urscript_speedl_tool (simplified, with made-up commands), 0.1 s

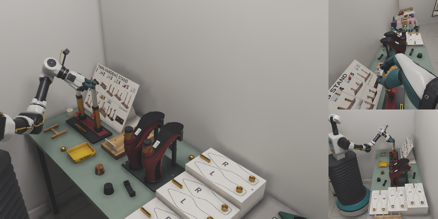R -377 757 1485, 54 65 53, 68 2 -73, 14, tips 16 30 125, 24 59 125, 7 60 125, -10 43 56, -22 42 51. Base. Camera 1076, 0 52 85, 100 0 0

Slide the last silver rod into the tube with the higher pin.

speedl(in_tool([-0.063, 0.001, 0.055, 0.00, 0.00, 0.00]), a=5)
rq_move(255)
set_thumb([0.000, 0.000, 0.000])
set_index([0.000, 0.000, 0.000])
set_middle([0.000, 0.000, 0.000])
set_ring([0.000, 0.000, 0.000])
set_little([0.000, 0.000, 0.000])
set_base([0.000, 0.000, 0.00])
